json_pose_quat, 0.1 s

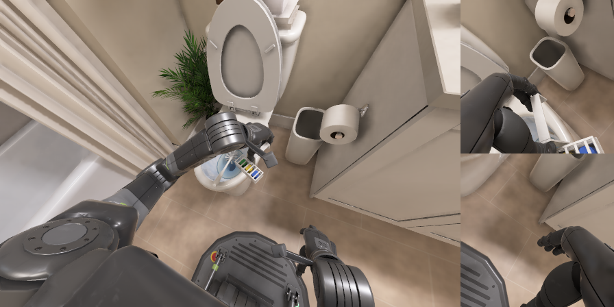R 258 -99 539, -32 0 -95, 95 0 -32, 96, tips 15 -12 123, 21 106 124, 4 106 125, -13 107 122, -28 104 102. L 477 115 667, -1 0 -100, -95 30 1, 59, tips 15 -9 124, 24 -89 125, 6 -76 124, -10 -43 56, -22 -42 51. Base. Head 26 43. Camera 233 37 1117, 39 32 -87, 41 -90 -15
{"right": {"position": [0.258, -0.099, 0.539], "rotation": [0.115, -0.698, -0.697, 0.117], "gripper": 0.096, "thumb": [0.015, -0.012, 0.123], "index": [0.021, 0.106, 0.124], "middle": [0.004, 0.106, 0.125], "ring": [-0.013, 0.107, 0.122], "little": [-0.028, 0.104, 0.102]}, "left": {"position": [0.477, 0.115, 0.667], "rotation": [0.005, 0.593, -0.805, -0.005], "gripper": 0.059, "thumb": [0.015, -0.009, 0.124], "index": [0.024, -0.089, 0.125], "middle": [0.006, -0.076, 0.124], "ring": [-0.010, -0.043, 0.056], "little": [-0.022, -0.042, 0.051]}, "base": [0.000, 0.000, 0.000], "head": [0.450, 0.749]}

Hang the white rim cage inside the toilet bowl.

{"right": {"position": [0.257, -0.099, 0.539]}, "left": {"position": [0.505, 0.133, 0.666], "rotation": [0.005, 0.524, -0.851, -0.005], "gripper": 0.044, "thumb": [0.016, -0.023, 0.123], "index": [0.023, -0.076, 0.125], "ring": [-0.011, -0.043, 0.056], "little": [-0.021, -0.042, 0.051]}}
